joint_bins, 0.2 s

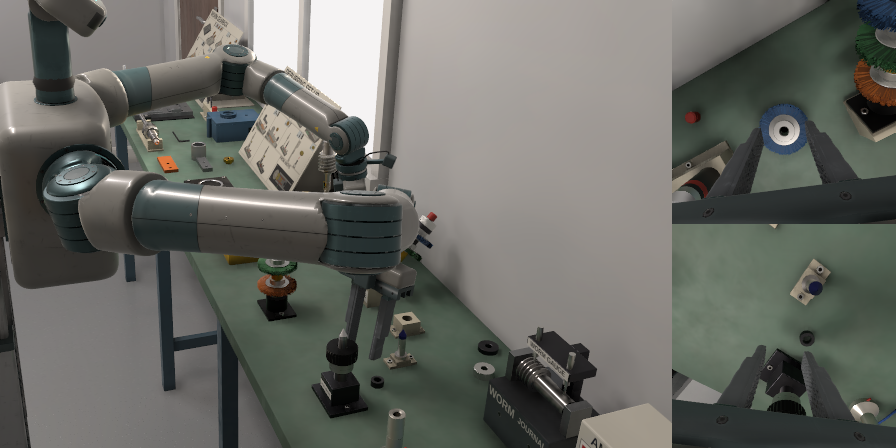R joints 104 47 -116 112 99 -80 34, 516 -286 921, -16 -7 -98, 44 -90 -1, 48. L joints 94 28 -106 92 -95 69 46, 689 117 905, 17 -6 -98, -34 -94 0, 56. Torso joints 707. Base. Camera -14 -1385 1730, 35 83 -43, 93 -37 5

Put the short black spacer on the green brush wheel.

123 131 127 118 126 131 125 97 128 128 128 128 128 128 128 113 128 128 128 128
